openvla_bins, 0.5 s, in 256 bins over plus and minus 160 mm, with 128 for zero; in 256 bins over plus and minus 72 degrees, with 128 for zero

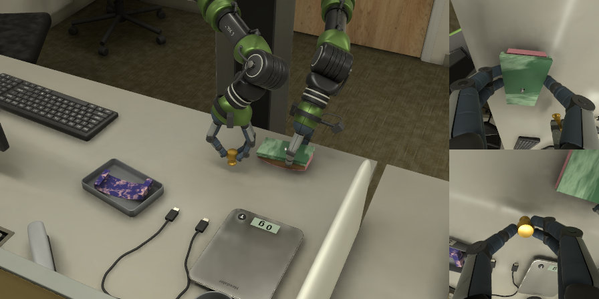R 16 6 1341, 0 79 62, 100 5 -7, 21, tips 0 -19 145, 12 19 146, -12 19 146. L 170 4 1383, -17 70 69, -43 58 -69, 60, tips 0 38 145, 12 -39 147, -12 -38 146. Base. Camera 907, 0 -78 -62

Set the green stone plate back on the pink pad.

128 128 128 128 128 128 11 128 128 128 128 128 128 128 128 128 128 131 130 128 127 129 89 128 128 128 128 128 128 128 128 128 128 128 128
